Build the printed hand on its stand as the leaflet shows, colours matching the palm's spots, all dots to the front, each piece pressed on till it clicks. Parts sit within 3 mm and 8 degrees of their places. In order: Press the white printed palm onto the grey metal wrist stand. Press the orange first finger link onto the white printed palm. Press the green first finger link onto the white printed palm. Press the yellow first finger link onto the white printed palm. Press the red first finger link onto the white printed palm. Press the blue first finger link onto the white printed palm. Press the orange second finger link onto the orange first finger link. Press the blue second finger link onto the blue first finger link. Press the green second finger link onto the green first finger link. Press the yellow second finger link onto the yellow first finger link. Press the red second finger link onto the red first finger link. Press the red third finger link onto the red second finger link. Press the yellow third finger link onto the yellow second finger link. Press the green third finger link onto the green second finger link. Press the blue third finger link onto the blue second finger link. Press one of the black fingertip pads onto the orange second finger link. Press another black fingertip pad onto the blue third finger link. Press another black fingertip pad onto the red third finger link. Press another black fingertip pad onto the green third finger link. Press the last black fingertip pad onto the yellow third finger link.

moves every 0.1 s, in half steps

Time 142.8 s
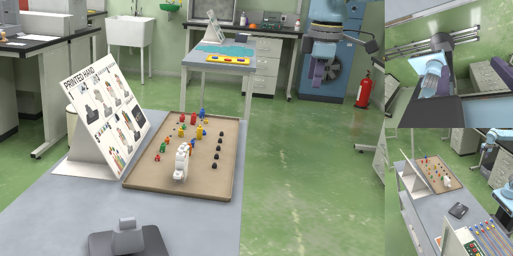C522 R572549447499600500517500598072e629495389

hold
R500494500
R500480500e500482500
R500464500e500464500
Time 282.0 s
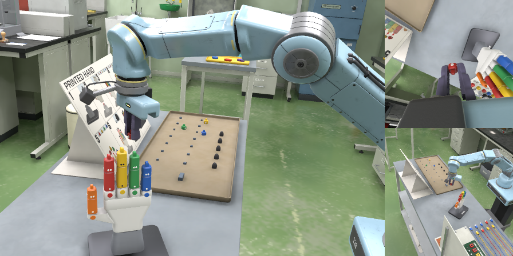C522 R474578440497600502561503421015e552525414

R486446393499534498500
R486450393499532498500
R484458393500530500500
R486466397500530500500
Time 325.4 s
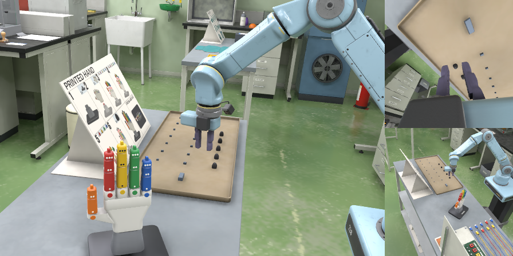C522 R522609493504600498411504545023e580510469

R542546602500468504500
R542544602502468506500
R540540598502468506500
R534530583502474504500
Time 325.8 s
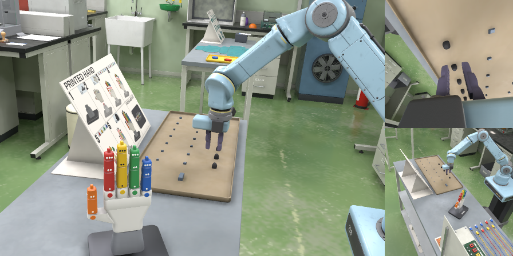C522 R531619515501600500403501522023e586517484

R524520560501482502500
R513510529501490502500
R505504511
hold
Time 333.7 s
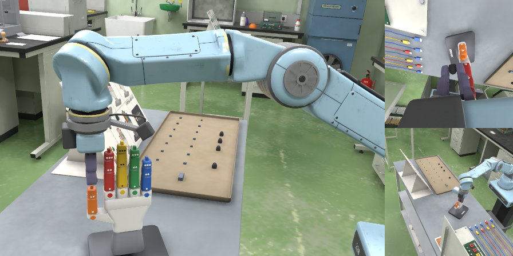C522 R464583396500600497470503595013e545534404

R490506533
R492504523
R497504512
hold
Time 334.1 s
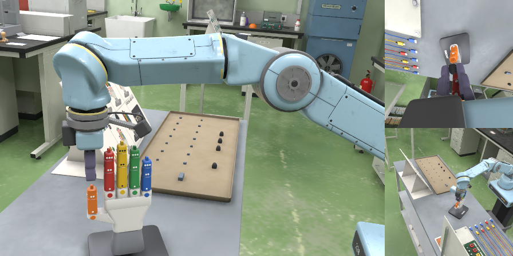C522 R463584400500600497470503595013e543536406

hold
hold
R498508501
R498516501
R500516500501500502500
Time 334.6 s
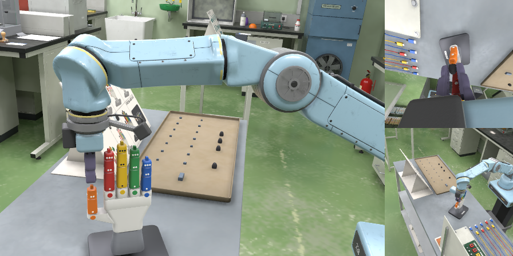C522 R462586400500600497470503595013e543537407

R500508500
R500506500
R500512500
R500516500
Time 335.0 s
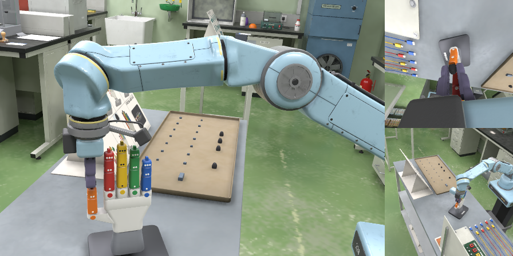C522 R462588400499600497470503595013e544536407

R500516500
R500518500
R500524500
R500524500
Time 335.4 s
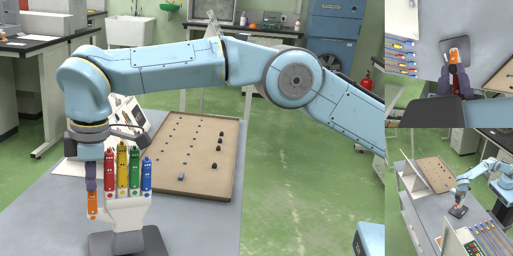C522 R462589400498600497470502595014e544535407

R500522500
R500508500
R500496500
R500492500
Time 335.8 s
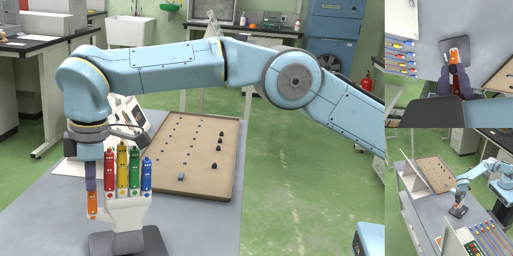C522 R462589400499600497470502595014e544536407

hold
hold
R500492500500500500510
hold
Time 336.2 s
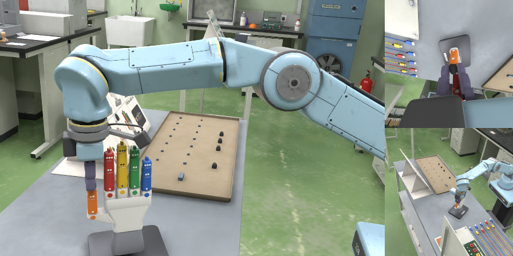C522 R462588400499600497470503595018e543536407

hold
hold
hold
R501502497
R502496495
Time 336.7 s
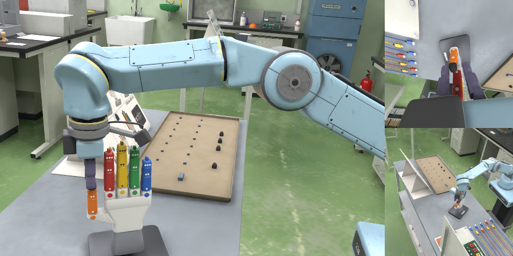C522 R462588400499600497470503595024e544536407

R500486496
R502472499
R510440502
R522408506
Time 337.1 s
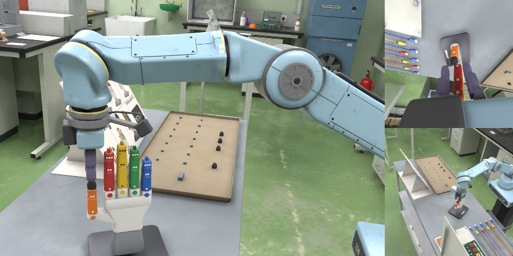C522 R463581400500600497470503595024e545534406

R532400519500496500500
R536416539500492500500
R534452568500488500500
R532486589500480500500
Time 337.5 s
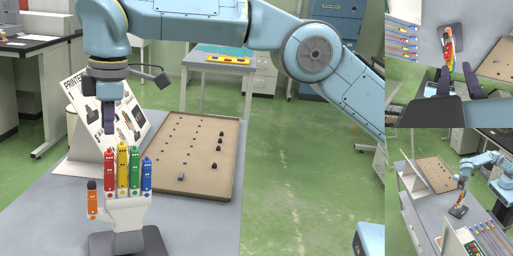C522 R471563408499600497465502594024e552523410

R539516594500476500500
R549532588500476500500
R557540587500476500500
R557550587502474499500
